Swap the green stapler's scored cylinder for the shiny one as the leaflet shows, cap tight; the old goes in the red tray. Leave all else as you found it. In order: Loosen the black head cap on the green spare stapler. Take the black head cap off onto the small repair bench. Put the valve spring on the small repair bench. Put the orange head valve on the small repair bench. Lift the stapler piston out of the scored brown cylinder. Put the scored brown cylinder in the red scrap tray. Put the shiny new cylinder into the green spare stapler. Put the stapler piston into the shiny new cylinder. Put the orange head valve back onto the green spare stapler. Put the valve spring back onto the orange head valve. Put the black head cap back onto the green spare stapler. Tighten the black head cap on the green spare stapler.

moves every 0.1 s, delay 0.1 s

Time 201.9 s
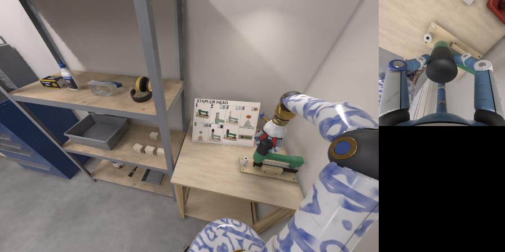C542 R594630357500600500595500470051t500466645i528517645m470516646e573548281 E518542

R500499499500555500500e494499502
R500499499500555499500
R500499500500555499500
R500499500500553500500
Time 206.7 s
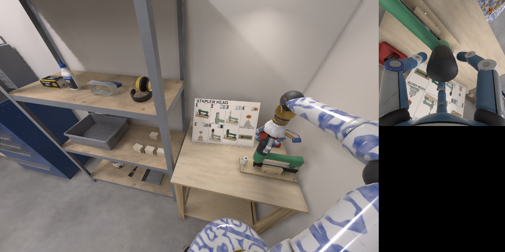C542 R594630357500600500403500475068t500458647i537521647m464521646e599561277 E518542

R500500500500446500500
R500500500500445500500
R500500500500445500500e513515501
R499500499500448500500
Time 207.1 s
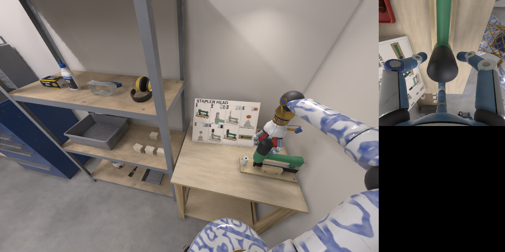C542 R594630357500600500451500413068t500458647i537521647m464521646e604567277 E518542

R500500500500460500500
R500500500500474500500
R500500500500488500500
hold
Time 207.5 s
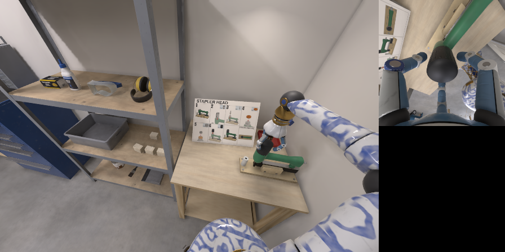C542 R594630357500600500492500400068t500458647i537521647m464521646e606570277 E518542

R500500500500500500500
R500500500t500503500i497499500m502499500
Rt500508500i492496500m507496500
Rt500506500i495498500m504497500
Rt500508498i490494497m510494498
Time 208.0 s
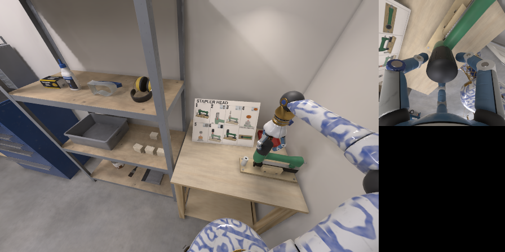C542 R594630357500600500492500400057t500464647i532519647m468519646e606570277 E518542

Rt500502500i498499500m501499500
Rt500505499i494496499m505497499
Rt500515495i481489493m519489493
Rt500526490i468481484m531482485
R500500500500501500500t500529487i465479479m535480480
R500500500500508500500i465479480m534480481
R500500500500517500500t500528488e498498500
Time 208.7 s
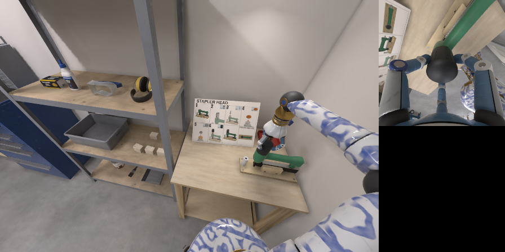C542 R594630357500600500490500400051t500467646i529517646m471517646e606570277 E518542

R500500500500533500500
R500500500500548500500
R500500500500555500500
R500500500500556500500e489487499
